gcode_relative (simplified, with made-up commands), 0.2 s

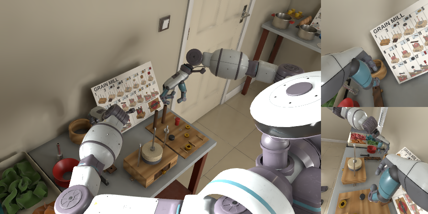R 677 -300 1002, -26 14 -95, 48 88 0, 22, tips 24 28 134, 25 87 136, 9 54 93. L 855 23 913, 19 -6 -98, -98 -4 -19, 27, tips 22 -35 152, 30 -81 154, 6 -84 154. Base. Camera -22 675 1992, 47 -59 -65, -72 -69 11

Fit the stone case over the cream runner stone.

T1 G91 G1 X0.0 Y0.0 Z0.0 A0.0 B0.0 C0.0 S22.4
T2 G91 G1 X24.3 Y10.3 Z-19.0 A1.4 B-1.4 C-0.5 S31.9
T2 M100 (thumb) 0.5 -0.6 -0.3
T2 M100 (index) 0.8 -0.7 0.1
T2 M100 (middle) 0.0 -0.6 0.0
